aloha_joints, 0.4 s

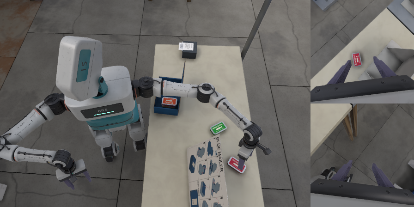R joints 102 51 -95 125 85 -85 59, 425 -190 998, 24 0 -97, 25 -97 6, 78. L joints 94 73 -83 53 85 -84 17, 492 678 1015, 25 8 -96, 61 -79 10, 88. Torso joints 384. Base. Camera 707 190 2208, -48 7 -87, 20 98 -3
[1.644, 1.280, -1.455, 0.918, 1.492, -1.462, 0.303, 0.69, 1.774, 0.899, -1.654, 2.177, 1.482, -1.490, 1.026, 0.61, 0.384, 0.000, 0.000, 0.000]

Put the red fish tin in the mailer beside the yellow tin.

[1.436, 1.366, -1.532, 0.955, 1.629, -1.181, 0.304, 0.69, 1.771, 0.898, -1.657, 2.177, 1.476, -1.487, 1.028, 0.61, 0.386, 0.000, 0.000, 0.000]
